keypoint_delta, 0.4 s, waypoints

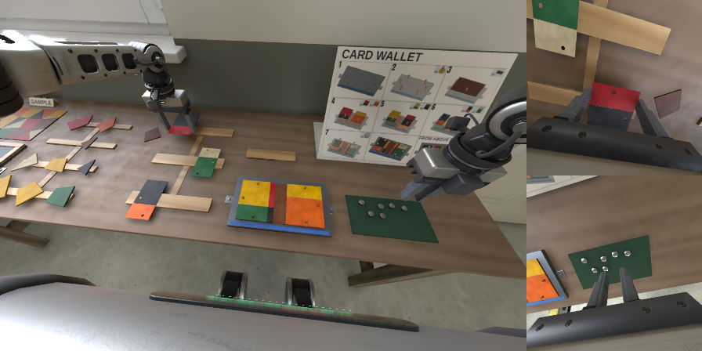R 335 341 194, 0 100 0, 99 0 -11, 21. L -281 385 481, 0 100 0, -100 0 10, 78. Base. Head 5 54. Camera 433, 0 81 59, 100 0 0

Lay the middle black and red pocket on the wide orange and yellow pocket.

R500500500 L567487460509499462491499538 B500500500 E499500
